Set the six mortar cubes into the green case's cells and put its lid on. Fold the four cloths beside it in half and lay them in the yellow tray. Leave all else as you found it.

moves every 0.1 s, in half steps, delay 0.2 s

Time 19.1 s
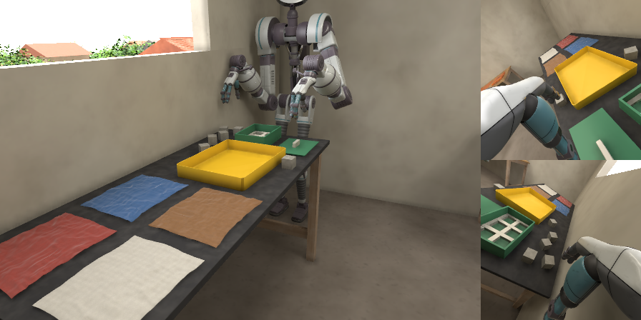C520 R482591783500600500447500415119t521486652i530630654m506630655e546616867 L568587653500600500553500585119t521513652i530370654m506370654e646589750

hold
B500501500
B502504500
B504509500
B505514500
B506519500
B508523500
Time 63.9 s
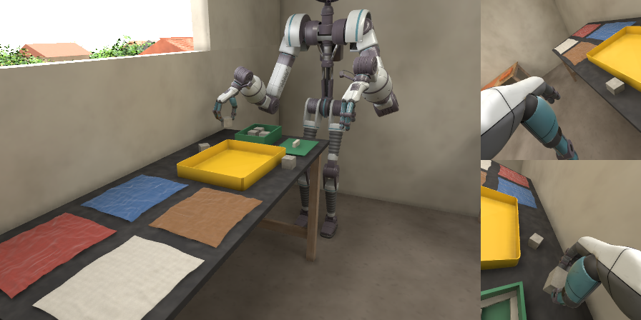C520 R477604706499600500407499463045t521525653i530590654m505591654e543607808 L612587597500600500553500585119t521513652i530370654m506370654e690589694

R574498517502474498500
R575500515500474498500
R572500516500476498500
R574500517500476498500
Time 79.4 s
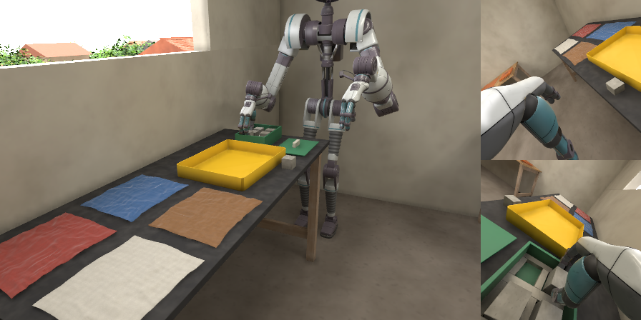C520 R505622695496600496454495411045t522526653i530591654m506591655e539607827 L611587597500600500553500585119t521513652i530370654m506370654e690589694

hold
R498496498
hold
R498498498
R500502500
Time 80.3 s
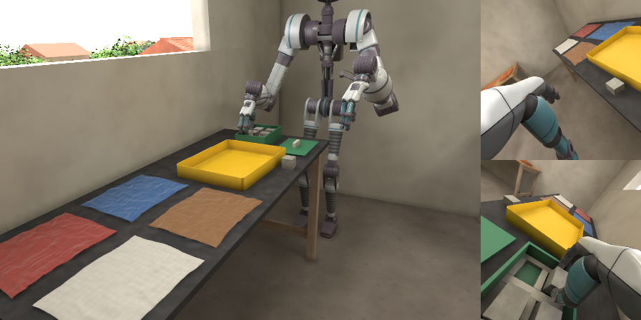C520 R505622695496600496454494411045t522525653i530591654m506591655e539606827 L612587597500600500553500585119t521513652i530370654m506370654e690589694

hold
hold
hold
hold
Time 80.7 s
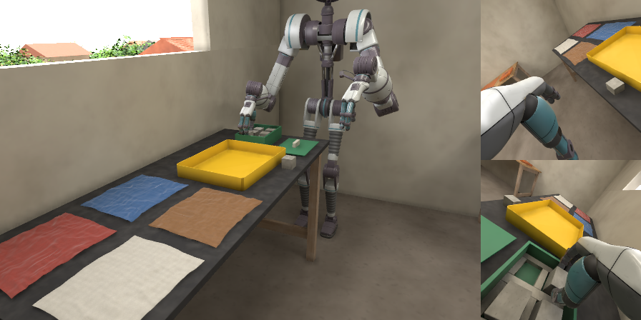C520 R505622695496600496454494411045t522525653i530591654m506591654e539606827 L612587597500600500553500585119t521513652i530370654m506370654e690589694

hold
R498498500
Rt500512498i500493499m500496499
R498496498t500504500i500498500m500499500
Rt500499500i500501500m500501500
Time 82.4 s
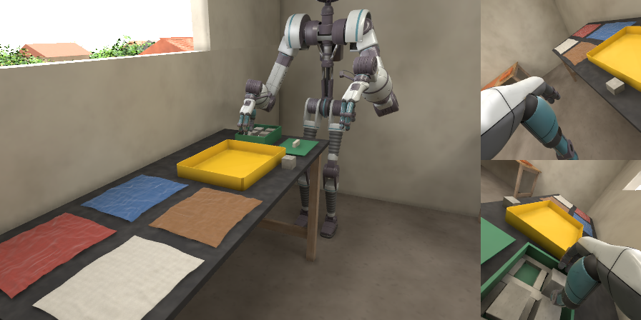C520 R505620695496600496454495411055t522521653i530595654m506597655e539606826 L612587597500600500553500585119t521513652i530370654m506370654e690589694

R502482500
Ri500502500
L500500500
hold
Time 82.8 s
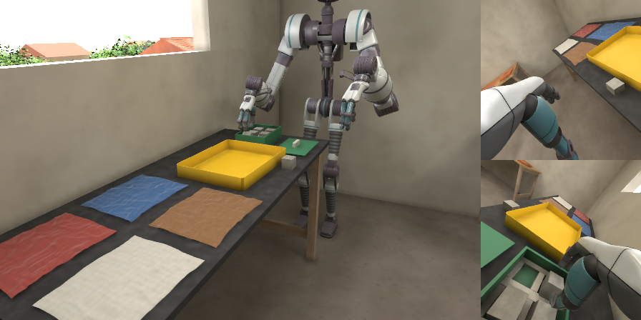C520 R505615695496600496454495411066t522515653i530601654m506601655e537606825 L612587597500600500553500585119t521513652i530370654m506370654e690589694

hold
hold
hold
R500502500
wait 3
R500500498t500497500i500503500m500503500
R497500495t500495500i500505500m500505500
R495500493t500497500i500503500m500502500
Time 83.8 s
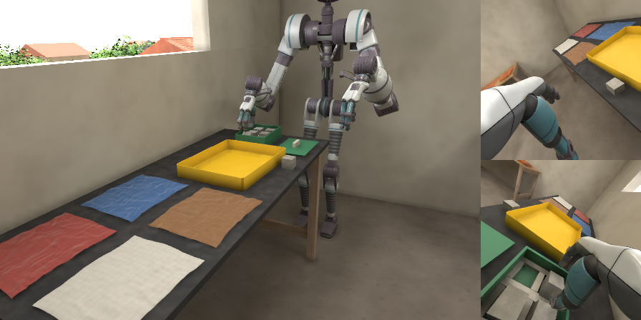C520 R505616695496600496454495411066t522515653i530601655m506601655e537606825 L612587597500600500553500585119t521513652i530370654m506370654e690589694

R494502491t500496500i500504500m500504500
R494502489502500498500t500498500i500502500m500502500
R492502488505500495500t500495500i500505500m500505500
R492500488507500493500t500498500i500501500m500501500
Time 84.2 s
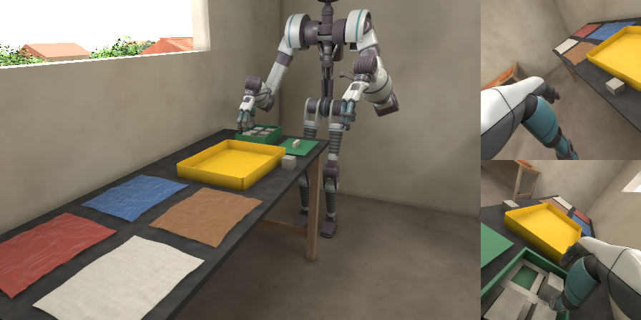C520 R504616694496600496454495411074t521511653i530605655m506605655e537605824 L612587597500600500553500585119t521513652i530370654m506370654e690589694

R492502490t500495500i500504500m500504500
R494502491t500493500i500506500m500506500
R495502493t500490500i500510500m500510500
R497498493t500492500i500508500
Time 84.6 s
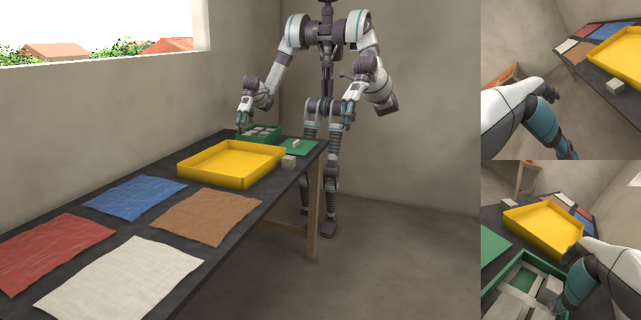C520 R503616691500600500454500411081t521507653i530609655m505609655e535604819 L612587597500600500553500585119t521513652i530370654m506370654e690589694

R497500495
R497504495
R498508498
R500510500
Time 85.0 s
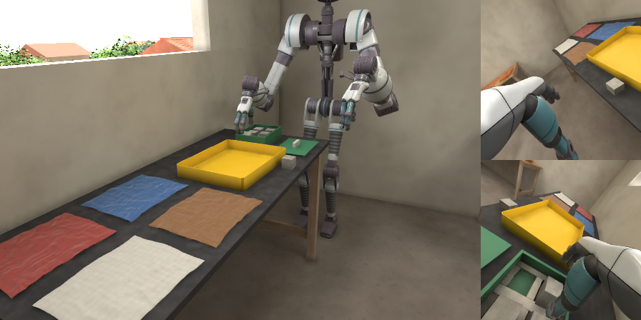C520 R502616690500600500454500411101t521497653i530619655m505618655e535604818 L612587597500600500553500585119t521513652i530370654m506370654e690589694

R500512500
R500512500
R500512500
R500512500
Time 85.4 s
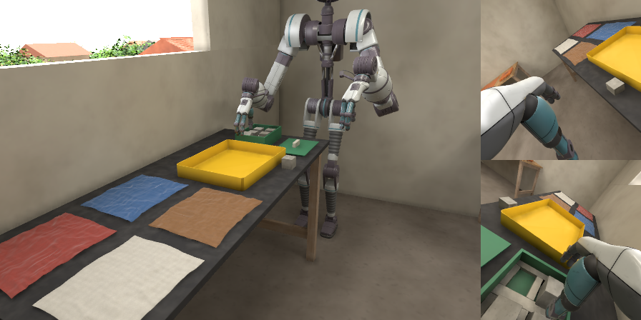C520 R502618690500600500454500411102t521497653i530619655m505619655e535604818 L612587597500600500553500585119t521513652i530370654m506370654e690589694

R500512500
R500510500
R500510500
R500512500
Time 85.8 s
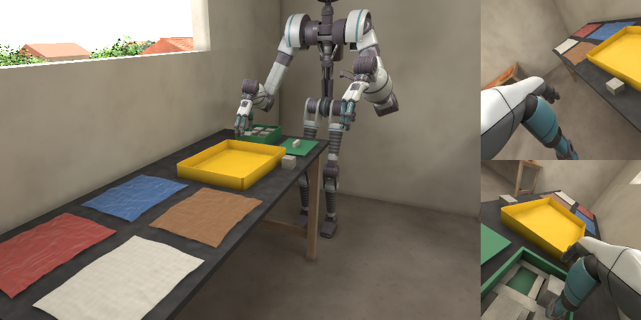C520 R502621690500600500454500411102t521497653i530619655m505619655e536605819 L612587597500600500553500585119t521513652i530370654m506370654e690589694

R500514500
R500512500
R500498500
hold
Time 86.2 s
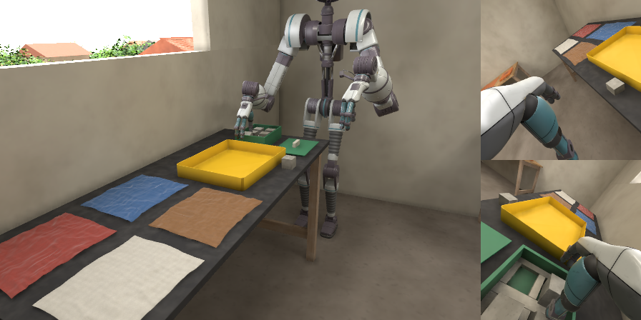C520 R502623689500600500454500411103t521496653i530619655m505619655e536605819 L612587597500600500553500585119t521513652i530370654m506370654e690589694

hold
hold
hold
hold
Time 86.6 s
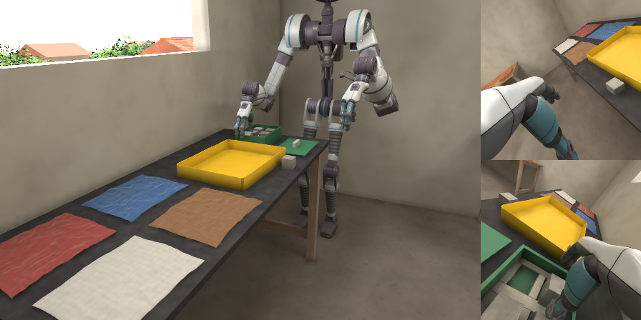C520 R502623689500600500454500411102t521496653i530619655m505619655e536605819 L611587597500600500553500585119t521513652i530370654m506370654e690589694

R500498500
R498500500500498500500
R496504497
R496510497
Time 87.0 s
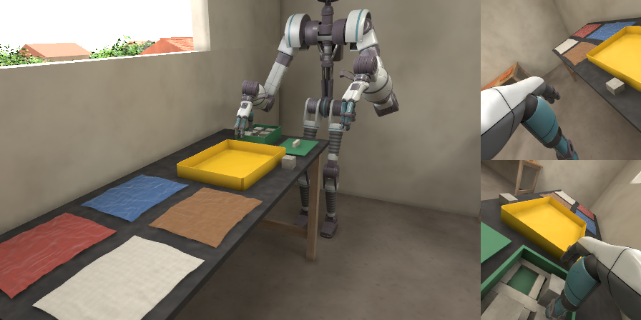C520 R502622689500600500454500411102t521497653i530619655m505619655e536605819 L612587597500600500553500585119t521513652i530370654m506370654e690589694

R498512498
R500516500
R500500500500500500500
R500496500t500503501
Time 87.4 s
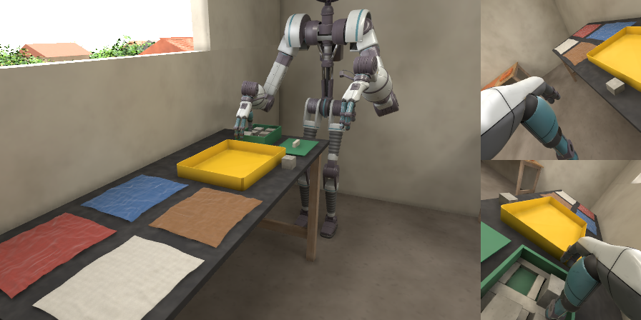C520 R501623689500600500455500411104t521495653i530619655m505619655e536604818 L612587597500600500553500585119t521513652i530370654m506370654e690589694

R498496498
Rt500501500
Rt500499500
hold
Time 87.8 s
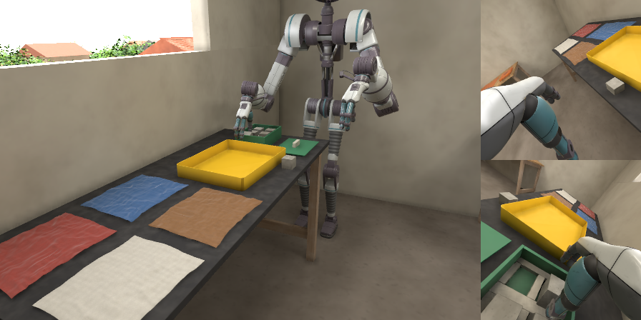C520 R501623689500600501455501411102t521497653i530619655m505619655e535605818 L611587597500600500553500585119t521513652i530370654m506370654e690589694

hold
R498500498498500500500
R499504496 L500500500
R498506498
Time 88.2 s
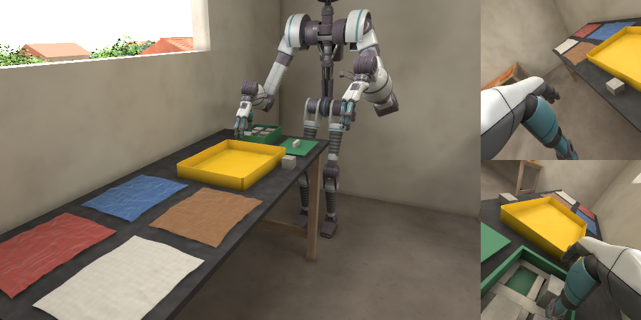C520 R501622689500600500455500411102t521496653i530619655m505619655e535605818 L612587597500600500553500585119t521513652i530370654m506370654e690589694

hold
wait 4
R500502500
hold
hold
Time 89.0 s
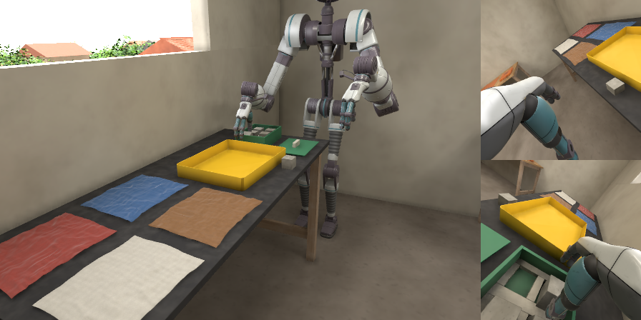C520 R501623688500600499455499411102t521496654i530619655m505619655e536605818 L612587597500600500553500585119t521513652i530370654m506370654e690589694

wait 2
R500502498
R501504496
R501508496
R500510498
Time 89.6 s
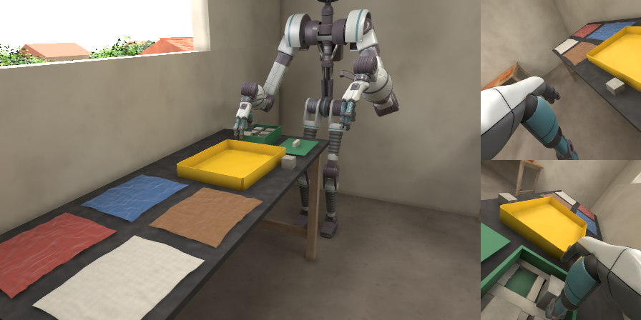C520 R501623688500600499455499411102t521496654i530619655m505619655e536605818 L612587597500600500553500585119t521513652i530370654m506370654e690589694

R500512500
R500510500
R500510500
R500510500
